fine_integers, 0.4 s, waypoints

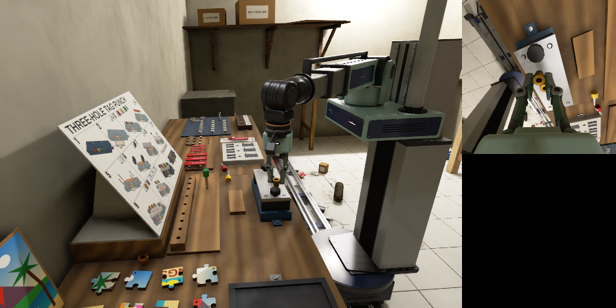R 498 422 101, 0 0 -100, 94 -34 0, 21. Base. Camera 648 1079 443, -3 -93 -37, -100 5 -3
49829,42197,10132,25731,17982,-64,2050,0,0,0

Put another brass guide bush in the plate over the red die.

49821,42099,9708,25813,18041,-174,1282,1,23,1
